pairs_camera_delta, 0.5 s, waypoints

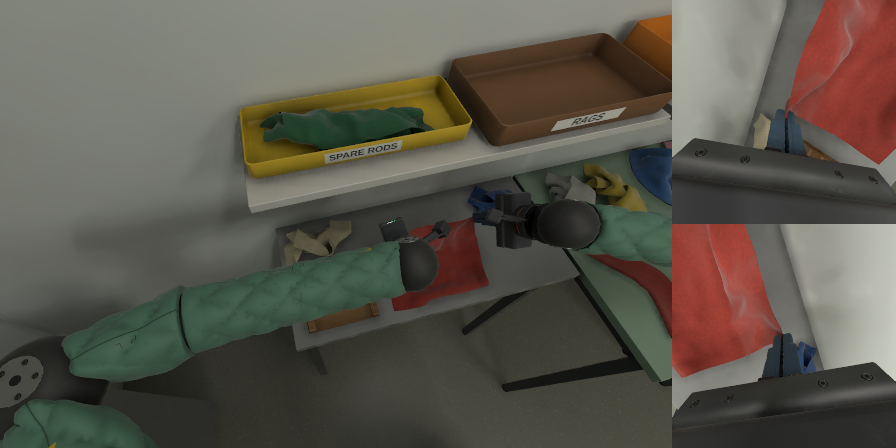R 337 -15 739, -29 -8 95, -8 -99 -10, 1. L 128 33 717, 3 -15 99, 33 94 13, 2. Base. Camera 748, -3 -52 -85

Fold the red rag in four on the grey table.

R: position x=-1 y=-5 z=+8 rotation rx=+1.6 ry=-0.1 rz=+0.5 grip=-1 | L: position x=-1 y=-6 z=+8 rotation rx=+1.2 ry=-0.4 rz=-0.3 grip=-2 | base forward=+0 left=+0 turn_left=+0.0
